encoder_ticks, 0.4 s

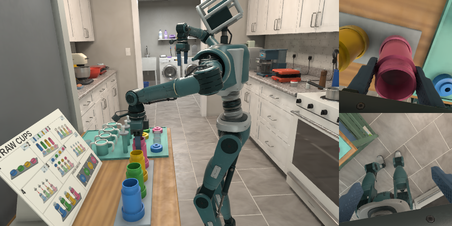R joints 128 46 -92 121 -54 98 -104, 316 -156 371, 0 0 -100, 0 -100 0, 110. L joints 86 107 -101 113 -95 75 31, 269 517 102, 0 0 -100, 42 -91 0, 57. Torso joints 471. Base. Camera -205 1281 522, 38 -87 -30, -92 -39 -3
3501,2576,1001,3420,1429,3165,869,110,3022,3263,897,3334,967,2905,2404,57,471,0,0,2048

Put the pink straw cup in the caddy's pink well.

3501,2575,1001,3420,1429,3165,869,110,3008,3253,877,3325,959,2872,2408,41,471,0,0,2048
